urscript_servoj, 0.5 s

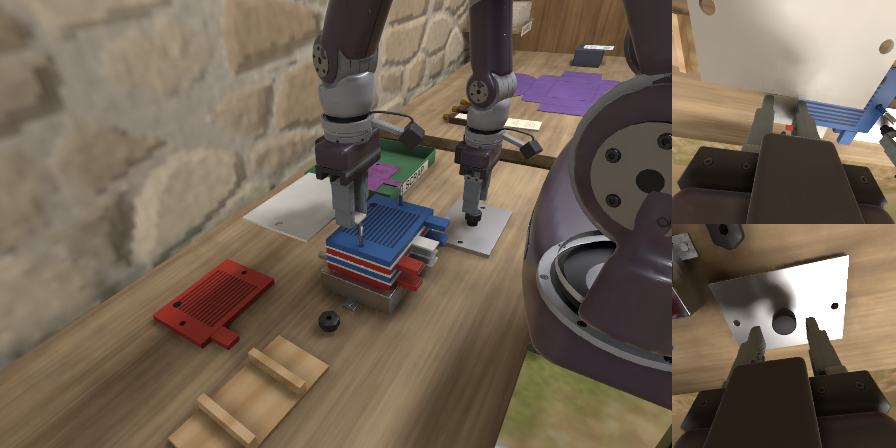R joints 16 38 24 127 1 -9 -18, 294 -257 886, -1 0 -100, 1 -100 0, 50. L joints -24 19 35 95 -1 31 26, 398 38 990, 0 1 -100, 1 -100 -1, 25. Torso joints 793. Base. Camera 109 478 1324, 49 -67 -56, -83 -55 -6
servoj([0.2801, 0.6661, 0.4259, 2.2181, 0.0173, -0.1626, -0.3065]) # right
rq_move(119) # right
servoj([-0.4250, 0.3329, 0.6177, 1.6581, -0.0156, 0.5360, 0.4461]) # left
rq_move(187) # left
set_torso([0.793])
set_base([0.000, 0.000, 0.0000])

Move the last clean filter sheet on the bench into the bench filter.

servoj([0.2795, 0.6667, 0.4254, 2.2170, 0.0160, -0.1616, -0.3047]) # right
servoj([-0.7332, 0.2910, 0.6523, 1.7247, 0.0086, 0.4799, 0.7323]) # left
rq_move(200) # left
set_base([0.000, 0.000, -0.0001])
